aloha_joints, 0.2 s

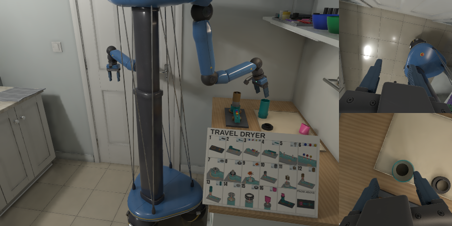R joints 32 5 102 1 -83 -2, 486 -460 996, 36 -19 -91, -49 -87 -1, 74. L joints 90 0 110 0 -110 -60, 80 564 990, 0 0 -100, 50 -87 0, 56. Torso joints 837. Base. Camera -1067 -945 1547, 70 58 -42, 64 -77 0
[1.574, 0.001, 1.920, 0.005, -1.920, -1.052, 0.60, 0.553, 0.088, 1.778, 0.025, -1.451, -0.042, 0.79, 0.837, 0.000, 0.000, 0.000]

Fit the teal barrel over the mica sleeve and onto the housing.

[1.574, 0.002, 1.920, 0.004, -1.919, -1.052, 0.60, 0.581, 0.111, 1.701, 0.023, -1.365, -0.045, 0.79, 0.837, 0.000, 0.000, 0.000]
